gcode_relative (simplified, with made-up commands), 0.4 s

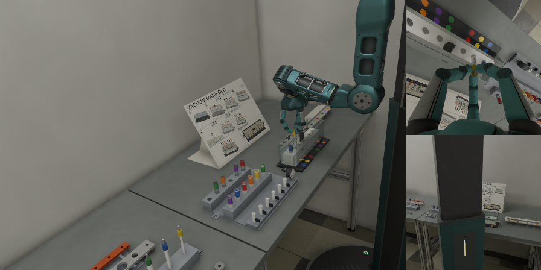R 235 -212 140, 0 0 -100, 64 76 0, 10, tips 0 -11 152, 12 7 152, -12 7 152. Base. Camera 539 899 674, 5 -91 -41, -99 2 -15

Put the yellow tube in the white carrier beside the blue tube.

G91 G1 X0.9 Y-1.1 Z-4.0 A0.0 B0.0 C0.0 S0.0
